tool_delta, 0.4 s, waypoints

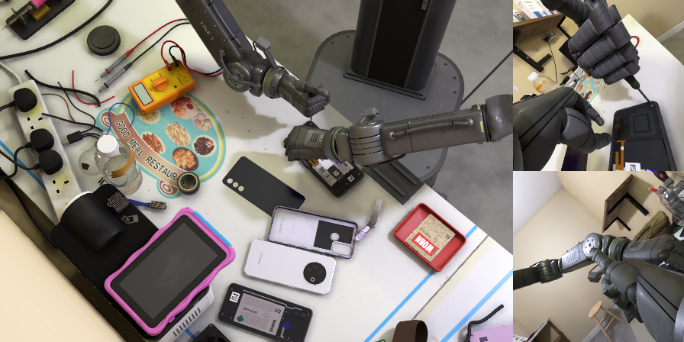R 120 1250 695, 99 -9 14, 12 -15 -98, 0, tips 59 78 67, 19 36 49, 5 34 43, -10 33 39, -23 30 41. L 44 1342 612, -19 98 7, 92 21 -33, 6, tips 12 -26 105, 13 -52 105, 5 -37 62, -8 -34 56, -18 -33 50. Base. Camera 1380, -3 92 39, 100 3 0

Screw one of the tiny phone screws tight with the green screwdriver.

R495517498461495496500t495503500i499501498m499503500r500502500l500501499 L500501500500500500501t500500499i500499500m500500501r500500501l500500500 B500500500
